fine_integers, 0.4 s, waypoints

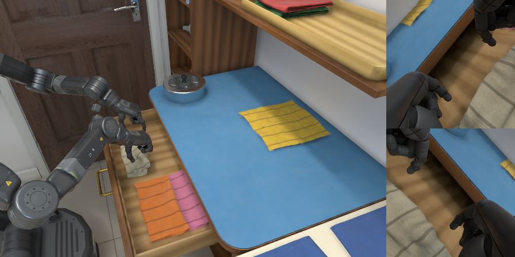R 543 -63 716, 7 2 -100, 93 36 7, 43, tips 15 7 124, 15 87 126, 6 43 74, -10 40 66, -22 39 60. L 545 97 716, 7 -2 -100, -93 36 -7, 42, tips 15 -7 124, 15 -86 126, 6 -43 74, -10 -40 66, -21 -39 60. Base. Camera 475 -921 1470, 24 76 -61, 95 -32 -3
54324,-6294,71639,17516,25514,870,4259,1513,741,12422,1526,8657,12580,563,4344,7441,-978,4019,6641,-2159,3895,6000,54513,9724,71646,-17551,25513,-911,4245,1499,-738,12405,1524,-8626,12571,633,-4339,7390,-983,-4037,6630,-2087,-3884,5980,0,0,0

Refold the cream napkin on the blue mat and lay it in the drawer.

55252,-5693,71954,16811,26281,538,4259,1506,738,12417,1530,8651,12583,561,4341,7448,-984,3952,6592,-2142,3895,6006,55248,8889,71866,-16757,26352,-508,4301,1490,-651,12453,1527,-8646,12571,628,-4349,7335,-1071,-4044,6595,-2128,-3887,5983,0,-14,1
